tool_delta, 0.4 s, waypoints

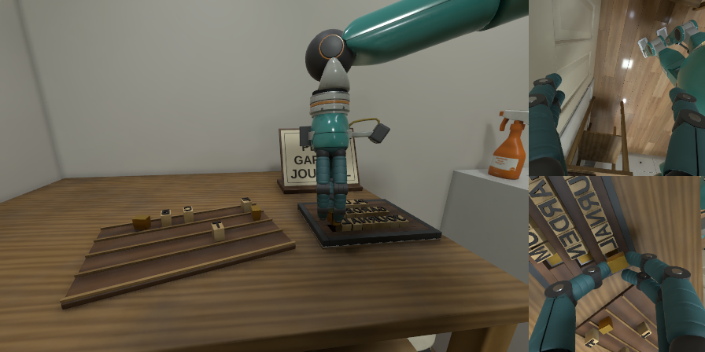R 105 150 334, 3 98 -19, -21 -18 -96, 13, tips 0 -15 145, 12 18 147, -12 13 145. L -301 -77 -274, -1 100 0, 96 1 27, 126, tips 0 75 145, 12 -74 147, -12 -74 147. Base. Head -46 16. Camera 199, 0 27 96, 100 0 0

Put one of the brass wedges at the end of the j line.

R503495506492502503487t500505498i500491497m500500500 L500500500500500499500 B500500500
